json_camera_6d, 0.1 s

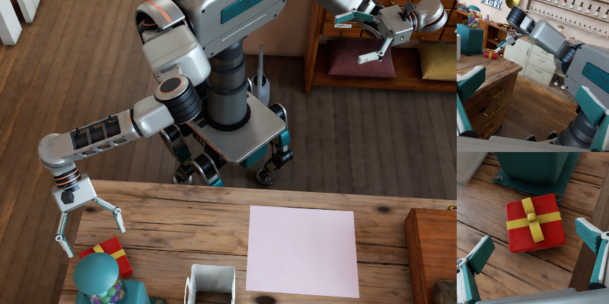R -348 239 1419, 32 90 28, -88 40 -27, 133. L 335 -319 1523, -95 30 -12, -32 -82 47, 144. Camera 1377, -1 -58 -82
{"right": {"position": [-0.348, 0.239, 1.419], "rotation": [0.359, 0.156, -0.920, -0.875, 0.399, -0.274], "gripper": 0.133}, "left": {"position": [0.335, -0.319, 1.523], "rotation": [-0.043, -0.484, -0.874, -0.319, -0.822, 0.471], "gripper": 0.144}}

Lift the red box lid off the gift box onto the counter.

{"right": {"position": [-0.338, 0.270, 1.429], "rotation": [0.353, 0.158, -0.922, -0.879, 0.393, -0.269], "gripper": 0.128}, "left": {"position": [0.335, -0.319, 1.523], "rotation": [-0.043, -0.484, -0.874, -0.319, -0.822, 0.472], "gripper": 0.144}}
